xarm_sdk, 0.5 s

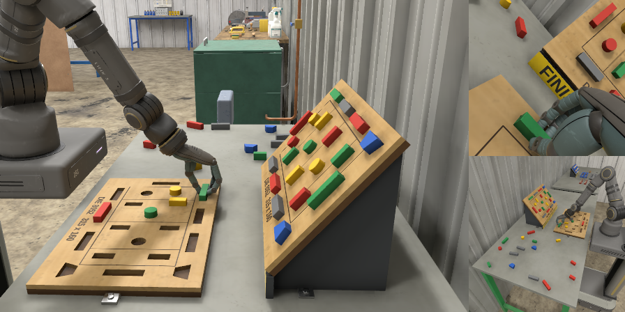R 459 -47 30, 6 0 -100, 100 3 6, 8, tips 14 29 103, 19 50 105, 3 50 104. Base. Camera 564 -933 433, -4 94 -34, 100 4 -1
arm.set_servo_cartesian([458.8, -47.0, 30.3, 176.8, 0.1, 91.6])
arm.set_gripper_position(89)
arm.move_thumb(14.3, 29.2, 103.3)
arm.move_index(18.6, 50.2, 104.6)
arm.move_middle(3.2, 50.2, 103.8)
base.move(0.0, 0.0, 0.0)

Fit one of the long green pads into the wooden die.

arm.set_servo_cartesian([458.9, -47.6, 29.8, 177.1, 0.0, 91.7])
arm.set_gripper_position(159)
arm.move_thumb(14.2, 25.6, 103.7)
arm.move_index(18.6, 52.9, 104.8)
arm.move_middle(3.0, 54.2, 104.1)
base.move(0.0, -0.1, 0.0)
